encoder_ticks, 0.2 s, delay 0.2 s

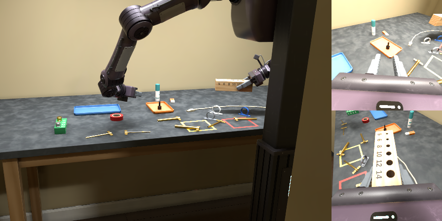R joints 29 59 -72 100 -18 12 -142, 434 -93 141, 29 80 -53, 94 -34 -1, 50. L joints -2 68 -44 66 6 56 -128, 444 428 129, 64 -69 -34, -72 -69 3, 30. Torso joints 945. Base. Camera -1071 725 543, 91 -27 -31, -27 -96 2
2382,2715,1230,3183,1846,2187,433,50,2029,2823,1544,2793,2119,2683,590,30,945,0,0,2048

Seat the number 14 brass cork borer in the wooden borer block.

2381,2716,1230,3185,1849,2187,433,40,2028,2822,1544,2791,2120,2686,590,30,945,12,-60,2048
